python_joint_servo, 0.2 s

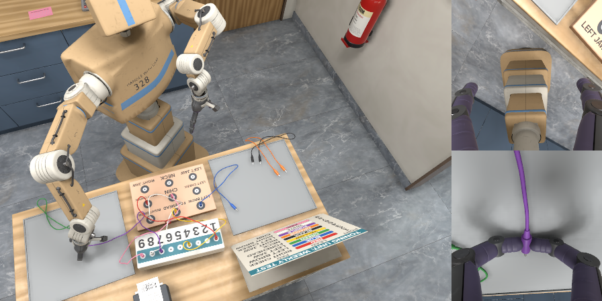R joints -58 120 -5 79 -44 19 160, 200 -679 4, -27 -18 -95, 55 -83 0, 6, tips 0 -12 128, 0 11 128. L joints 118 -14 -102 78 -76 30 -87, 347 -18 188, 0 0 -100, 0 -100 0, 126, tips 0 75 146, 0 -74 147. Torso joints 529. Base. Camera 786 -650 1310, -21 43 -88, 87 50 3
right.servo_j([-1.016, 2.092, -0.089, 1.380, -0.761, 0.340, 2.801])
right.gripper.move(0.006)
right.move_thumb(0.000, -0.012, 0.128)
right.move_index(0.000, 0.011, 0.128)
left.servo_j([2.060, -0.250, -1.789, 1.364, -1.330, 0.515, -1.516])
left.gripper.move(0.126)
left.move_thumb(0.000, 0.075, 0.146)
left.move_index(0.000, -0.074, 0.147)
torso.move(0.529)
base.move(0.000, 0.000, 0.000)

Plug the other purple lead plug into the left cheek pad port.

right.servo_j([-1.021, 2.092, -0.087, 1.379, -0.759, 0.341, 2.801])
right.gripper.move(0.000)
right.move_thumb(0.000, 0.000, 0.122)
right.move_index(0.000, -0.008, 0.117)
left.servo_j([2.060, -0.251, -1.789, 1.362, -1.331, 0.516, -1.516])
